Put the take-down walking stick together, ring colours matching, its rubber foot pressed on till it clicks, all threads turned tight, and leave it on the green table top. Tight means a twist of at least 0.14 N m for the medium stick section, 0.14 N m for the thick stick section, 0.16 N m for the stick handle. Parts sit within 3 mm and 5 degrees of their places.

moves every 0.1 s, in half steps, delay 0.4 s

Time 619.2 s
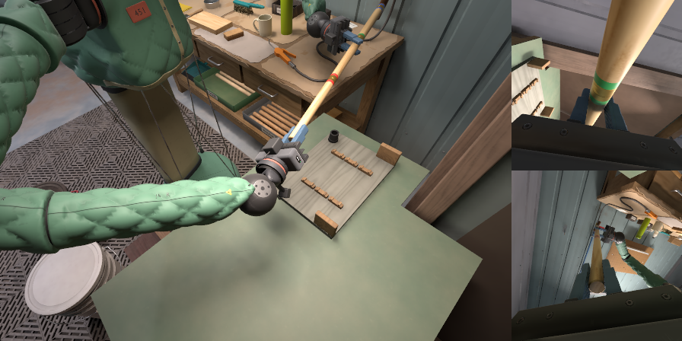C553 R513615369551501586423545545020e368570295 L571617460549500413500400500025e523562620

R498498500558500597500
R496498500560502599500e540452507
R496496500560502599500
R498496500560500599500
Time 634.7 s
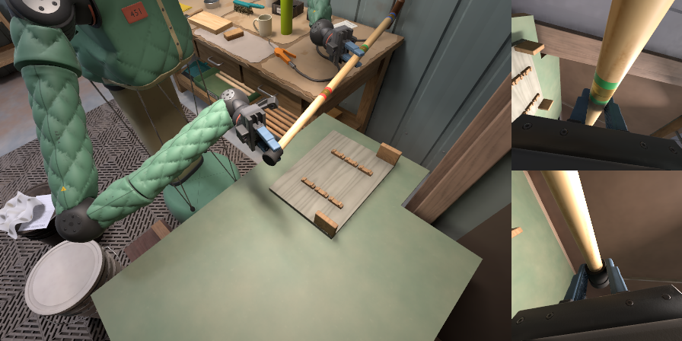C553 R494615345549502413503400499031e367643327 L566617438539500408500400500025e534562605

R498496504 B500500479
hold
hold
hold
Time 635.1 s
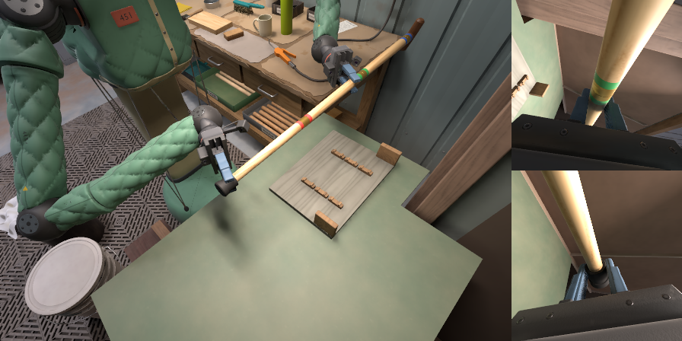C553 R469615327534502406503400498031e339643331 L555617406523500403500400500025e551562577

R496498498
hold
hold
hold
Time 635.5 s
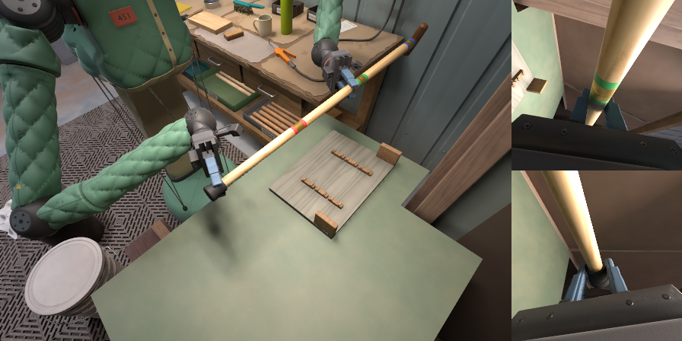C553 R465615326532502405503400498031e334643332 L553617403521500402501400500025e554562570

R476504489504502502500 L480500484504502502500
R453512477508504506500e458512513 L461506467508502506500
R429520462512504510500e434518521 L441512445512504508500
R415524454514506512500e422504514 L431516435514506510500
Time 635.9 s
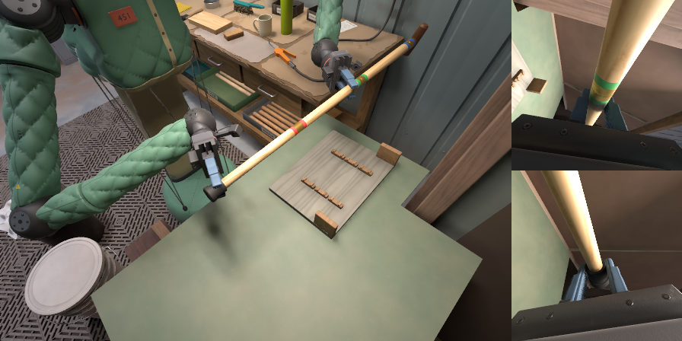C553 R465615325532502405503400498031e333643332 L553617403521500402500400500025e554562570

R407524448516506512500e416484504 L422520430516508512500
R405524448518508512500e414496518 L420520426518508514500
R401524448518508514500e414500524 L418520426518508514500
R405524452516508514500e421506532 L420518430518508512500
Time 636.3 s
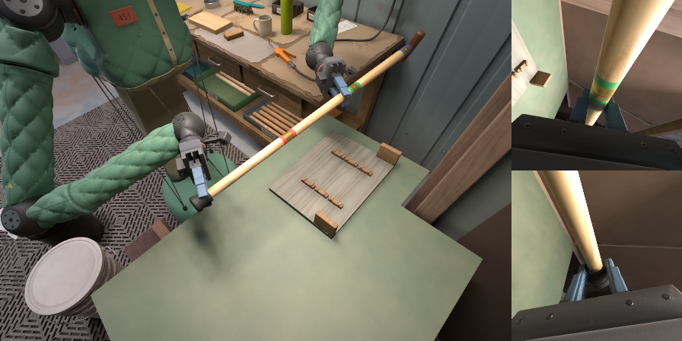C553 R455618320530510405508401492031e325645334 L545619395518507402505400494025e557561562

R413518458514506512500e433506531 L427516436516508512500
R427514464514506510500e449516537 L439514445514508510500
R437512467512506510500e471550561 L445512451512506508500
R439510469512506508500e494594600 L447512453512506508500
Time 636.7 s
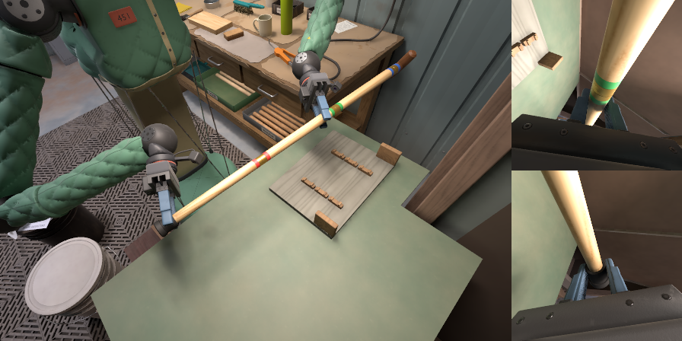C553 R435624309523525406516404479031e305643337 L529625379513521403514403481025e563556541

R439512471510504508500e521624630 L447512455512506508500
R437510471510504508500e549630645 L445510455512506508500
R437510469510506510500e575620644 L447510455512506508500
R439510469510506510500e597606636 L449512455512506508500
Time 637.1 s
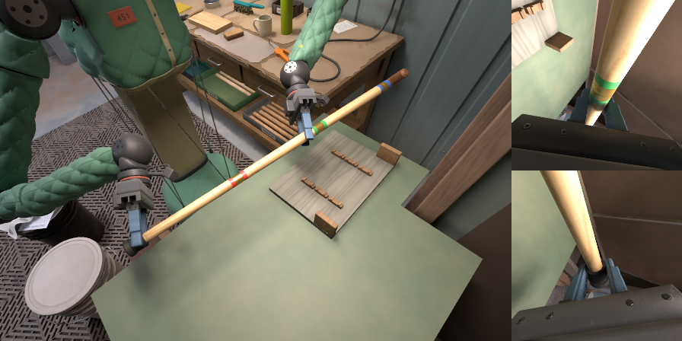C553 R421628300517536408522408468031e292647346 L516629367507531405520407471025e565551519

R441510471508506508500e615590626 L449512455510506508500
R439508469508506508500e630574613 L447512455510506508500
R435508467510508510500e642558597 L445510451512506508500
R431508465512508512500e644538573 L441512449514506510500
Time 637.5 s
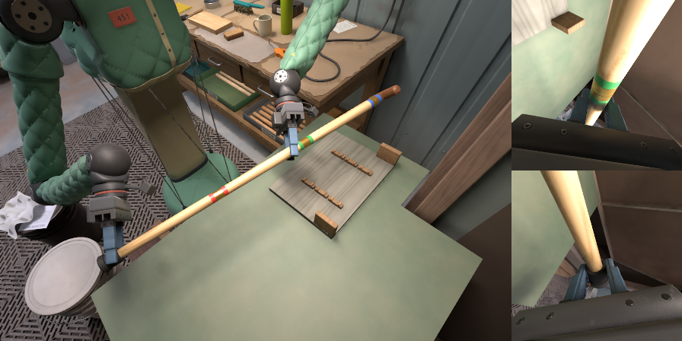C553 R407630293513545411527413460031e299671374 L506632357501539408525411462025e563546502

R423510462514508512500e637522547 L435516443516508510500
R417512460516508512500e618508519 L429518438516508512500
R423518466520510514500e588498494 L437522435518510512500
R435522477522512514500e580492488 L453524441520512512500
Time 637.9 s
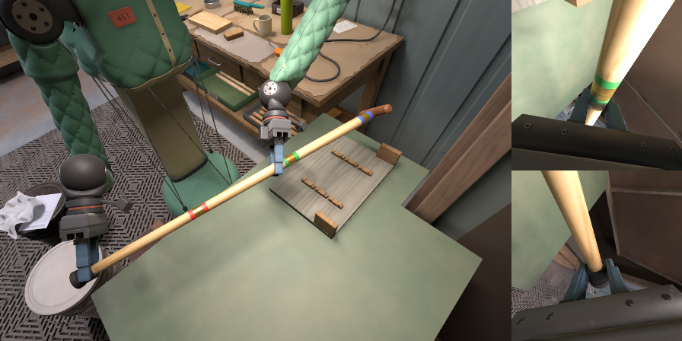C553 R394633286506552415531418452031e322687399 L494635347495547412529416454025e559542484

R454530499524516513500e592492498 L477528448524516511500
R476536519526520513500e602492510 L501534458526518511500
R495536534526522513500e614486520 L523536465528520511500
R503536544528522513500e631478527 L531538469528522511500
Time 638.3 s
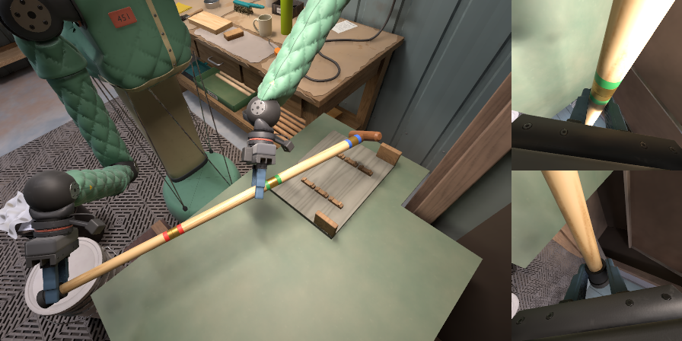C553 R378637278496563422534428440031e344690405 L482641333486557419533426442025e551537463

R511534548530522513500e625474525 L535538469528522509500
R513530550530524513500e590478512 L533538467530522509500e426492408
R517526546528522511500 L533536467528520509500e440522419
R519524540526520509500 L531540471526518507500e461556435
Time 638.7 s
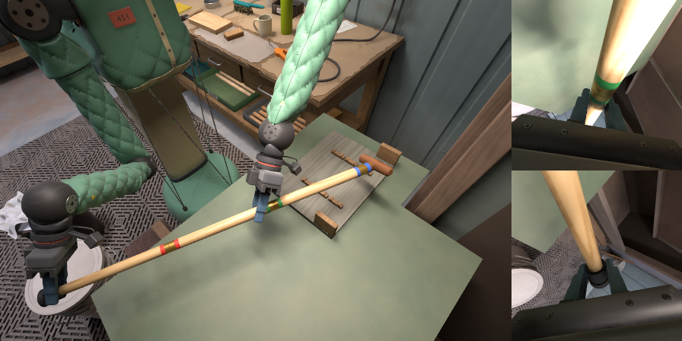C553 R373645282481575437531443424031e363688408 L482649324469569434530441425025e541527447

R525524527522516510500 L531540471522514506500e479580450
R528528513516512508500 L533542471516510504500e491596462
R532534497510508504500 L533544473508506502500e501604476
R530540483 L531546473e506604486
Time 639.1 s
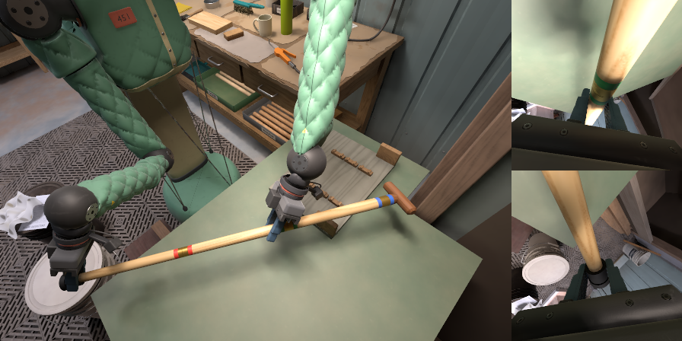C553 R375652291466584458522463410031e381685413 L489659316454577455521461410025e528524431

R526542479 L526542477e506600490
R522540482e490502490 L520538482500500498500e500596492
R514534488e484506488 L514532488e496584492
R508526492e490502492 L508524492
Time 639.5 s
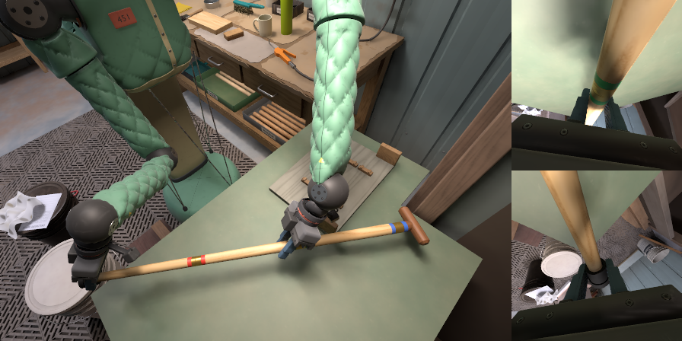C553 R381660292459586470516474405031e385683412 L496669309448579467515471406025e526539425

R504516498 L504516498
R502510500 L500510502e498548498
R500504502 L500500502e498538498
Le494528494
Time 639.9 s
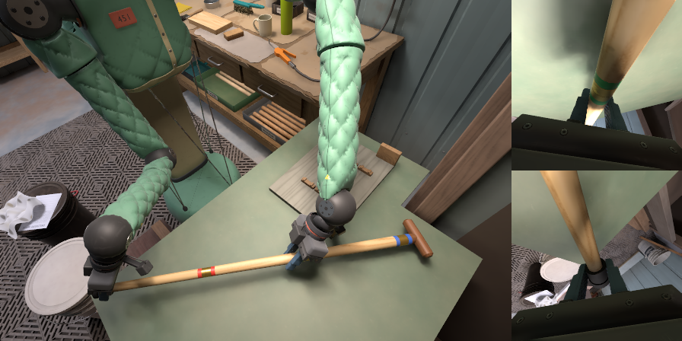C553 R384669288459586470516474405031e384684412 L500678305448579468515472405025e528555425

R500496502
hold
hold
hold
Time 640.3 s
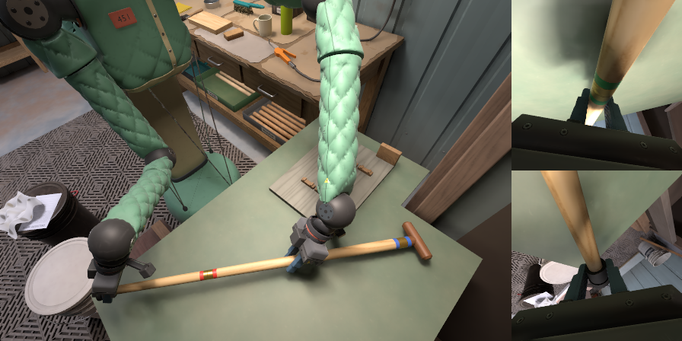C553 R385671288459586470516474405031e383684413 L500680305449579468515471405025e528560426

L500494504
R500494504 L502496506
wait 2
L500494502
hold
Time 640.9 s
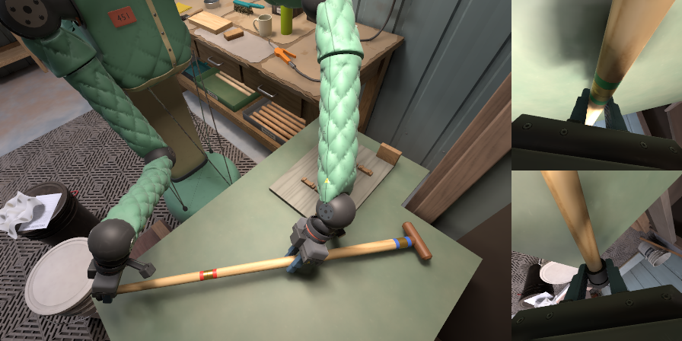C553 R385671288459586470516474405031e383683413 L500680305449579467515471405025e528560426

R500498502 L500496502
R500502502 L500500504
R500504502 L500502504e496536496
R498506502 L500504502
R500506504 L502504504
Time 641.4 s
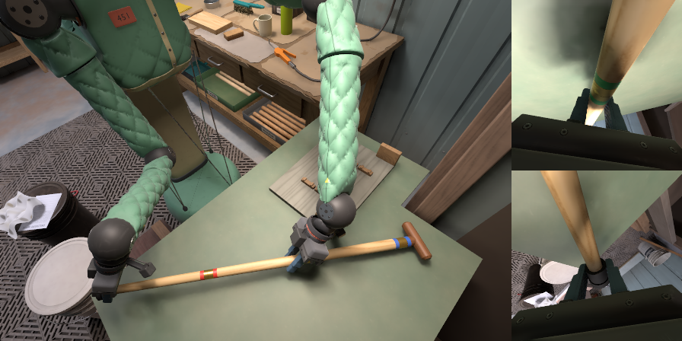C553 R385671288459586470516474405031e383683413 L500680305448579467515471405025e529560426

R500506504 L500504504e496538498
R500506502 L500504504e498544500
R498506502 L498506502e494542498
R498504502 L500502502e492534494
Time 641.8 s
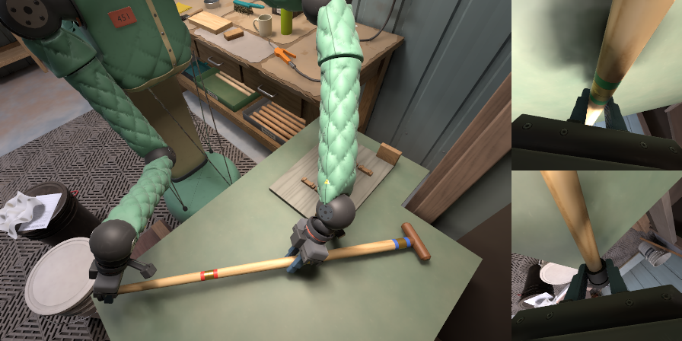C553 R385673288459586470516474405031e383684414 L500682305449579468515471405025e529563427

R498506502e486504488 L500504502
R500506502e480506484 L500506504
R500496502e506496492 L498494504
R500490502 L498490502
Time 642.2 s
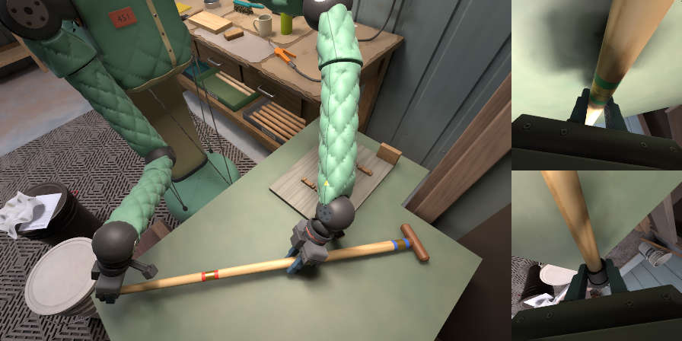C553 R385674288459586470516474405031e383684414 L501684305449579467515471405025e530567428

hold
hold
R498496502
hold
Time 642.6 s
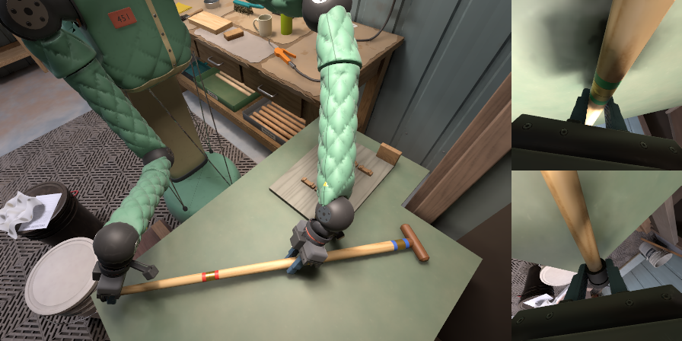C553 R385675288459586470516474405031e380685414 L500684305449580468515471405025e530568428

hold
hold
hold
hold
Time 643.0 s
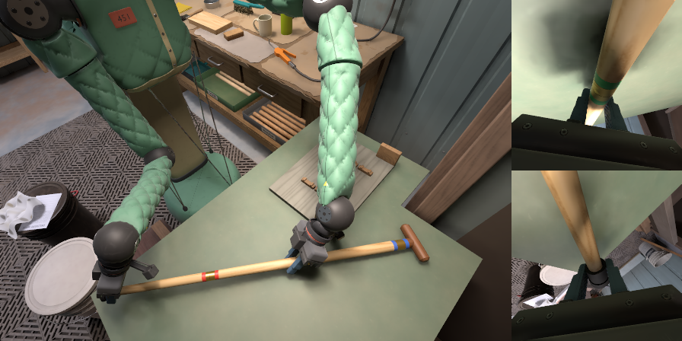C553 R385675288459586470516474405031e381685415 L501684305449580468515471405025e530567428

hold
hold
hold
hold
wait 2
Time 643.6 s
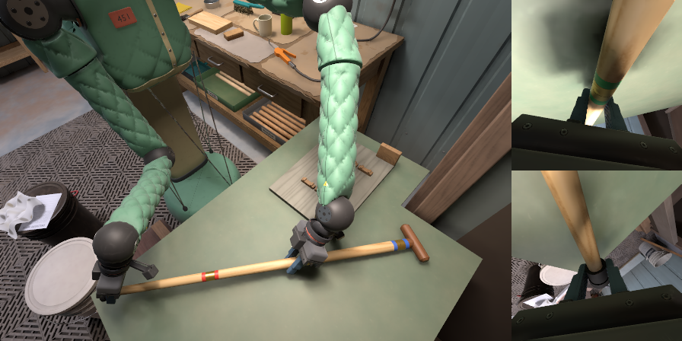C553 R385675288459586470516474405031e381685415 L500684305449580468515471405025e530567428

hold
hold
hold
hold
hold
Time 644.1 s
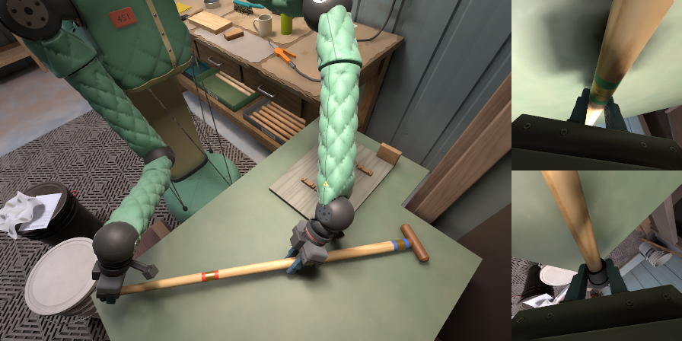C553 R385675288459586470516474405031e381685415 L501684305449580468515471405025e530567428

hold
hold
hold
hold
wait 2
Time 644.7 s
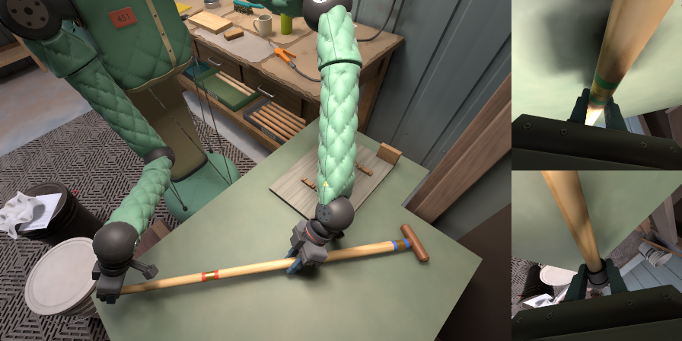C553 R385675288459586470516474405031e381685415 L501684305449580468515471405025e530567428

hold
L498498502498500500521
hold
hold
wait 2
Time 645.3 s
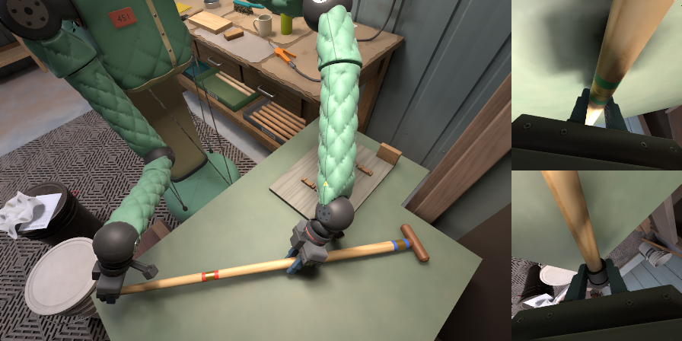C553 R385675288459586470516474405031e381685415 L500684305449580468515471405025e530567428

hold
L486494500
L460490497
L428486492
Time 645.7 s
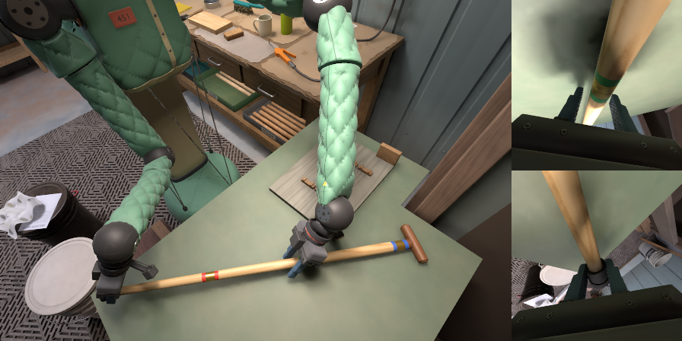C553 R385675288459586470516474405031e381685415 L500685305449579467515471406046e530568428

L408484486
L394482484
L392484484498500500500e457494459
L390486484e451496453
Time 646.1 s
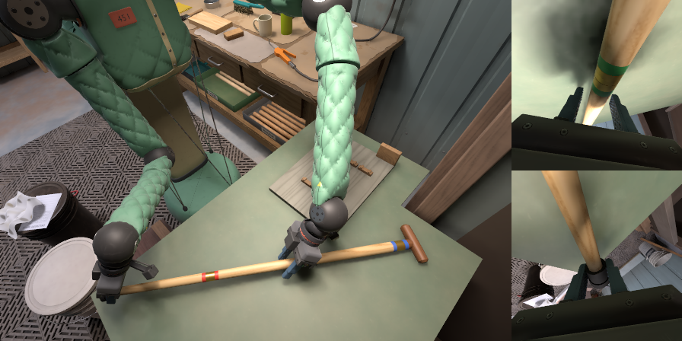C553 R385675288459586470516474405031e381685415 L495684304449579467515471406046e530567428

R500496502 L388488484e447498453
L392488486498500500500e449500457
L390490486e443502453
L402494488
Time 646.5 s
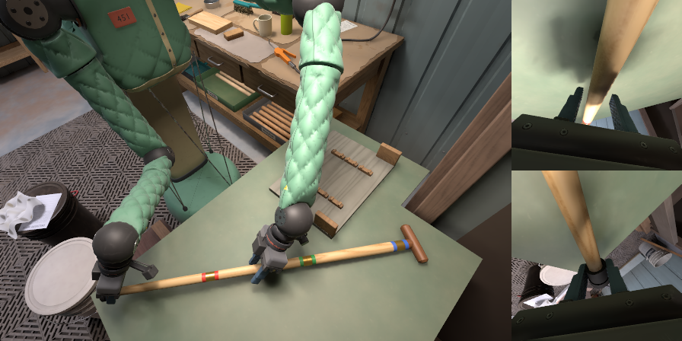C553 R385675288459586470516474405031e381685415 L473681301449579466515470406046e523562421

L418492488498500500500
L444494493
L474496501
hold
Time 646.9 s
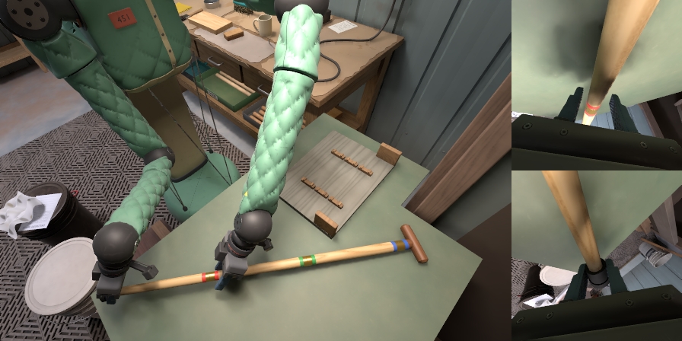C553 R385676288459586470516474405031e381685415 L450680297449579466515469406046e513558411

hold
L500498504500500500460
L498498502500500500460
L498496502500500500460
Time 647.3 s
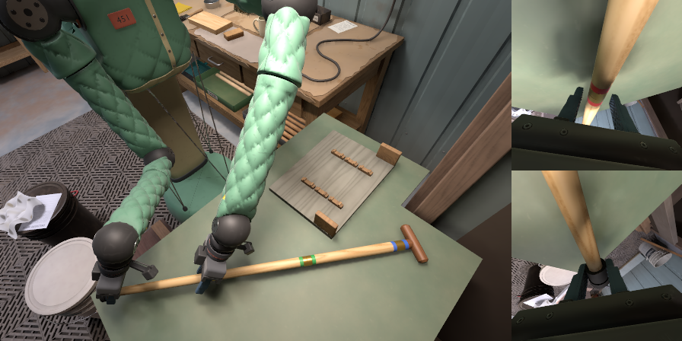C553 R385675288459586470516474405031e382685414 L440680295449579465515469406046e506556407

L500496502500500500471
hold
hold
hold
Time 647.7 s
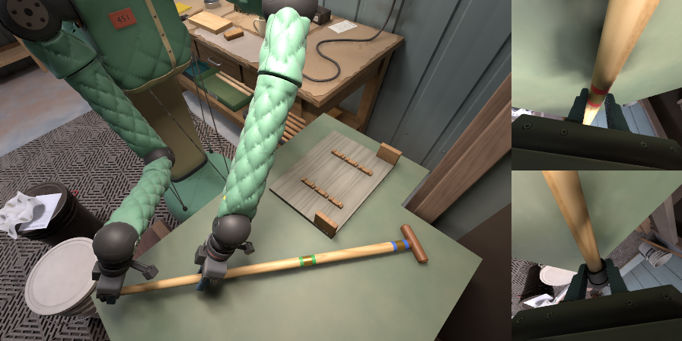C553 R385675288459586470516474405031e382685414 L440680296449579466515469406023e506556406

R504496504
R510496504
R512496504e498494490
R514496506e490496486
R516498506500500500500e494498488
